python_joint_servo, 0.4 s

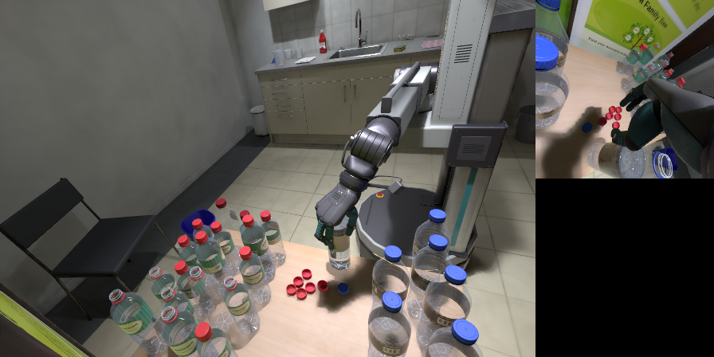R joints -84 95 285 -21 -66 34, 186 850 921, 1 -4 -100, 61 80 -3, 44, tips 15 18 121, 24 77 123, 6 77 123, -8 31 78, -18 32 70. Torso joints 553. Camera 60 1276 1409, 47 -70 -54, -88 -44 -20
arm.servo_j([-1.465, 1.666, 0.285, -0.360, -1.153, 0.595])
arm.gripper.move(0.044)
arm.move_thumb(0.015, 0.018, 0.121)
arm.move_index(0.024, 0.077, 0.123)
arm.move_middle(0.006, 0.077, 0.123)
arm.move_ring(-0.008, 0.031, 0.078)
arm.move_little(-0.018, 0.032, 0.070)
torso.move(0.553)

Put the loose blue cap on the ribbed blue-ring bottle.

arm.servo_j([-1.486, 1.544, 0.296, -0.414, -1.027, 0.497])
arm.move_thumb(0.015, 0.019, 0.122)
arm.move_little(-0.018, 0.033, 0.071)
